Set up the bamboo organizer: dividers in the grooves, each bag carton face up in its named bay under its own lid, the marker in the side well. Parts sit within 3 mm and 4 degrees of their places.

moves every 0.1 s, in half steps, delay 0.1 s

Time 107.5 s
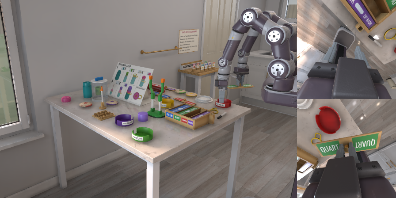C518 R674626711499600500597501526017e696508684 L616625620500600501522499597058e640505599

B459465496
B466471496
B474478497
B482485498
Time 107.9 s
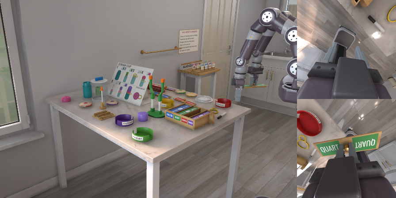C518 R699626716499600499597501525017e719508688 L641625626499600501524499597058e663505604

B491493499
B498495501
B501491502
B501483504
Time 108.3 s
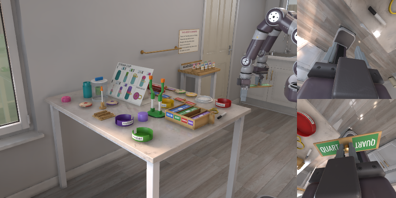C518 R705626717499600500597501524017e727508691 L647625627500600501524499597058e670505607

B500475506
B499466508
B499458510
B499452511
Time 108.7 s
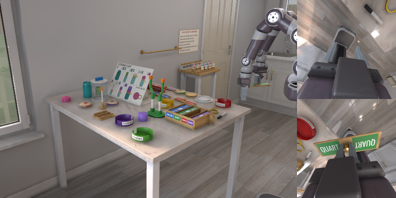C518 R708626724500600500597500526017e730508698 L651625633500600501522499597058e675505613

B499448512
B499443513
B500439514
B500434515
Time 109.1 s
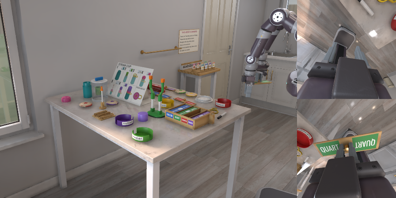C518 R717626745500600500595501530017e742508723 L664625652500600501518499598058e690505635

B499433516
B499430516
B499432516
B500431516
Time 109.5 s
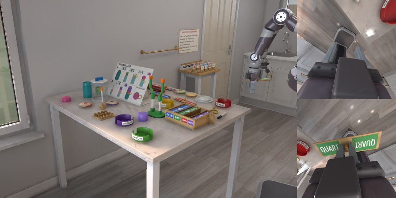C518 R727626769499600499594501534017e752508748 L678625674500600501513499599058e705505658

B500434515
B499438514
B499440514
B500446513
